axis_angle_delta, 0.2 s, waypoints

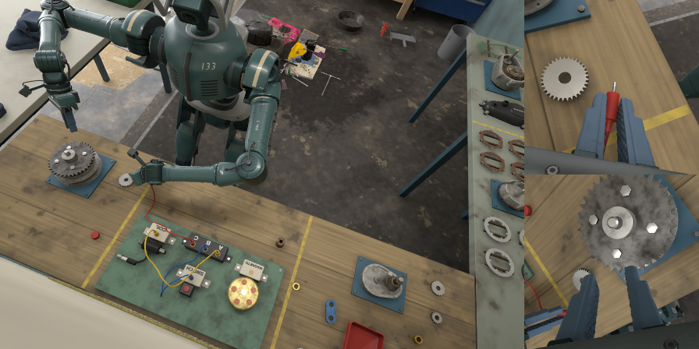R 382 -326 209, 37 15 -92, -37 -88 -30, 26. L 380 -100 65, -27 -59 -76, -86 50 -7, 12. Base. Camera 787 416 1039, -50 -9 -86, -35 93 10

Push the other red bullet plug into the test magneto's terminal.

right position: 0.0 0.1 -0.1; rotation: -0.79 -0.16 0.59 0.4
left position: 2.3 8.3 5.0; rotation: 0.59 -0.71 -0.39 16.8; gripper: 0.0
base: 0.0 0.0 0.0
